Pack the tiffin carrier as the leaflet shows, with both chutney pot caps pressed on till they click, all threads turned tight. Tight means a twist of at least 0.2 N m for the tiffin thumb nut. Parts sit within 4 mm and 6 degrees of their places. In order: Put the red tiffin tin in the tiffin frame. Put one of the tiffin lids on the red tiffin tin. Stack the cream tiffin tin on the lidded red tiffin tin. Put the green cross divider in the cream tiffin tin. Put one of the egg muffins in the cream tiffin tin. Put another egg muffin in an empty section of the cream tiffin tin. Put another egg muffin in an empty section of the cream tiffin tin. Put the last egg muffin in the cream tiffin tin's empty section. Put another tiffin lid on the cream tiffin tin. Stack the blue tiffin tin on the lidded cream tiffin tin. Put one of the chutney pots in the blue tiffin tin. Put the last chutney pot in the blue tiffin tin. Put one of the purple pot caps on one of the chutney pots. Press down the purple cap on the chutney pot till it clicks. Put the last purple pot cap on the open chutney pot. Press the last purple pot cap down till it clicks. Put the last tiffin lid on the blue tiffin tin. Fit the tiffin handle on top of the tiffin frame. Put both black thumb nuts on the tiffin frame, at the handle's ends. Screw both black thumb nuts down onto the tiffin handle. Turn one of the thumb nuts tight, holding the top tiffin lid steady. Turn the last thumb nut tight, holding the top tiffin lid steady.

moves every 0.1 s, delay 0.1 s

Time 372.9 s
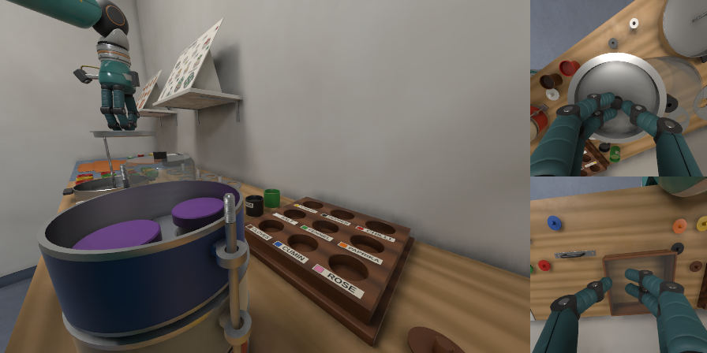C514 R587486206501600500434500575017t500483645i512517647m488516647e597449135 L416499367500600500483500599007t500513645i512487647m488491646e385443299 E546514

B499483500
B498480500
B498478500
B497475499
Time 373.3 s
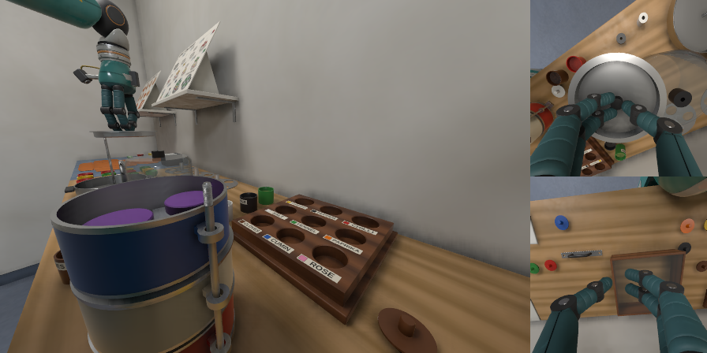C514 R587486206500600500434500575017t500483645i512517647m488516647e596449135 L416499367500600500483500599007t500513645i512487647m488491646e385443299 E546514

B497473499
B497471500
B497469500
B497467500
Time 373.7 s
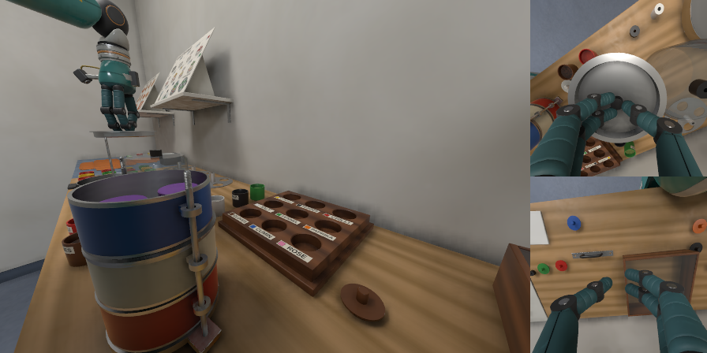C514 R587486206500600500434500575017t500483645i512517647m488516647e596449136 L416499367500600500483500599007t500513645i512487647m488491646e385443300 E546514

B497465500
B497464499
B497463499
B496462500
